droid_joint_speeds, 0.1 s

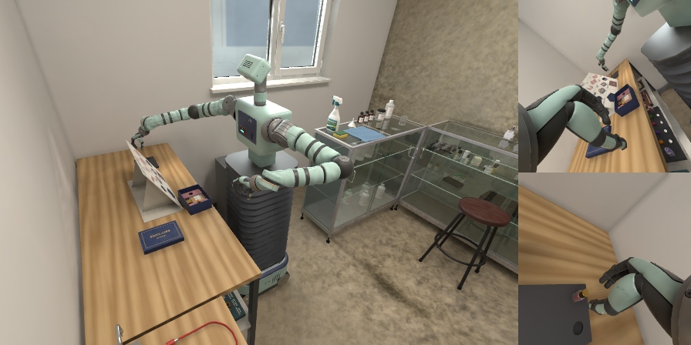R joints 37 65 -34 60 64 -65 68, 539 -594 110, 0 1 -100, 72 -70 0, 34, tips 13 16 105, 18 62 106, 3 62 105. L joints -32 80 24 126 148 -63 -50, 278 308 232, 11 -32 -94, -31 89 -34, 33, tips 12 0 104, 16 -27 85, 1 -64 103. Torso joints 350. Base. Camera 712 1080 864, -48 -71 -51, -84 53 5

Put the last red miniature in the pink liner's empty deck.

[0.06, -0.20, -0.04, -0.38, -0.11, 0.23, -0.18, 0.58, 0.000, 0.000, 0.000, 0.000, 0.000, 0.000, 0.000, 0.000, 0.000, -0.02, -0.01, 0.02, 0.01, 0.00, 0.00, 0.00, 0.60, 0.000, 0.000, 0.000, 0.000, 0.000, 0.000, 0.000, 0.000, 0.000, 0.000, 0.000, 0.000, 0.00]
